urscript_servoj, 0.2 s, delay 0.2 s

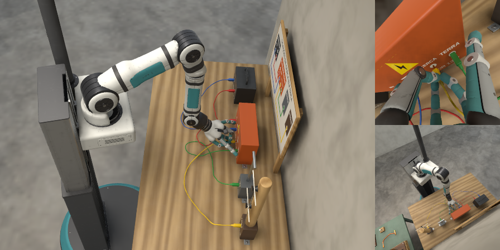R joints -9 64 116 -156 50 0, 614 6 70, 73 -20 -65, -63 17 -76, 3, tips 0 -3 138, 94 -30 144, 11 5 142, -12 6 142, -89 -29 145. Torso joints 874. Base. Camera 85 -1006 1600, 18 59 -79, 97 -24 5
servoj([-0.1503, 1.1241, 2.0191, -2.7216, 0.8669, -0.0051])
rq_move(250)
set_thumb([0.000, -0.003, 0.138])
set_index([0.094, -0.030, 0.144])
set_middle([0.011, 0.005, 0.142])
set_ring([-0.012, 0.006, 0.142])
set_little([-0.089, -0.029, 0.145])
set_torso([0.874])
set_base([0.000, 0.000, 0.0000])

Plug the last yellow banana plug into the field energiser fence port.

servoj([-0.1646, 1.1486, 2.0011, -2.6920, 0.9191, -0.0014])
rq_move(254)
set_thumb([0.000, -0.004, 0.139])
set_index([0.099, -0.032, 0.140])
set_middle([-0.005, 0.001, 0.133])
set_ring([0.005, 0.001, 0.133])
set_little([-0.088, -0.029, 0.145])
set_base([0.000, 0.000, 0.0002])
